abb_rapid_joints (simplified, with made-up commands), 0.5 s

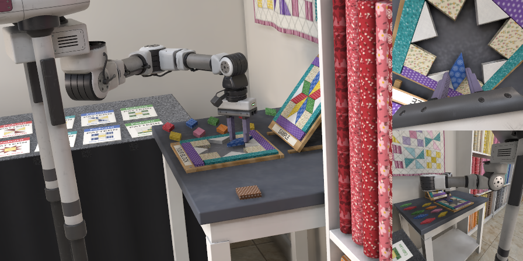R joints -46 89 90 119 91 91 72, 656 -100 33, 0 0 -100, -57 82 0, 38. Torso joints 578. Base. Camera -121 -1822 619, 33 90 -28, 92 -37 -9
MoveAbsJ [-45.9,88.8,89.6,118.9,91.2,91.0,72.1], v10, fine, tool0;
g_MoveTo 37.5;
Set_torso [577.8];
Set_base [0.0,0.0,0.0];

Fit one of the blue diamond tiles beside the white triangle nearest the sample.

MoveAbsJ [-45.8,88.7,89.7,118.6,91.3,90.9,72.4], v10, fine, tool0;
g_MoveTo 52.5;
Set_base [0.0,0.1,0.0];
